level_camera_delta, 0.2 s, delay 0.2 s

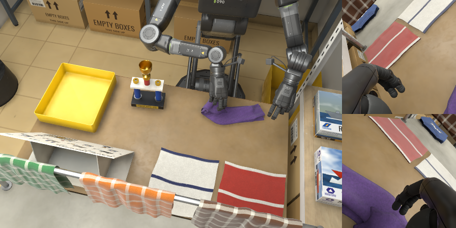R 228 1116 771, 1 100 -7, 9 -7 -99, 30, tips 15 24 124, 23 69 125, 6 70 125, -10 40 66, -21 39 60. L 435 1046 692, 0 100 0, 41 0 91, 44, tips 15 -17 124, 24 -76 125, 6 -76 125, -10 -40 66, -21 -39 59. Base. Camera 1173, 1 84 54, 100 -1 0

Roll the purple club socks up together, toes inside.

R505526499503520501499t500500500i500501500m500500500r500499499l500500500 L500500500500500500501t500500501m500500500r500500500l500500500 B500500500
